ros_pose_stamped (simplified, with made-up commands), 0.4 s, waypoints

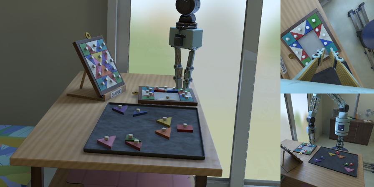R 759 -300 843, 0 0 -100, -80 61 0, 25. Camera 863 1669 1293, 4 -97 -25, -100 -5 4
pose: {position: {x: 0.7591, y: -0.3002, z: 0.8433}, orientation: {x: -0.444, y: 0.896, z: -0.002, w: 0.001}}
gripper: {position: 0.0246}

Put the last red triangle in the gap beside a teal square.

pose: {position: {x: 0.7990, y: -0.1607, z: 0.8452}, orientation: {x: -0.522, y: 0.853, z: 0.000, w: 0.000}}
